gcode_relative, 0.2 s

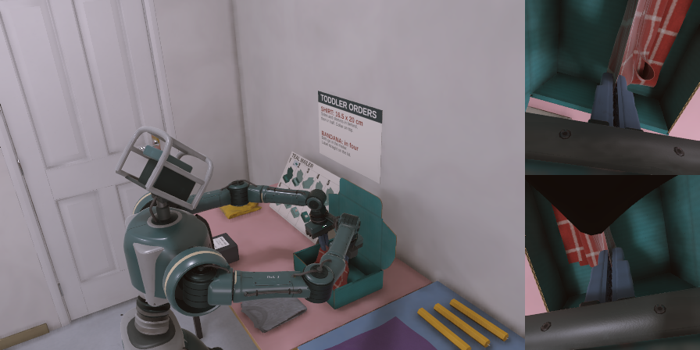R 605 -87 116, 13 32 -94, 99 1 14, 3. L 601 31 114, 14 -1 -99, -99 -3 -14, 2. Base. Camera -164 -1162 1055, 37 83 -41, 90 -44 -8

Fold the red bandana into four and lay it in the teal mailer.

T1 G91 G1 X-11.4 Y0.5 Z11.0 A0.1 B2.7 C0.0 S0.0
T2 G91 G1 X-10.3 Y-0.9 Z10.9 A-0.1 B3.0 C-0.1 S0.0
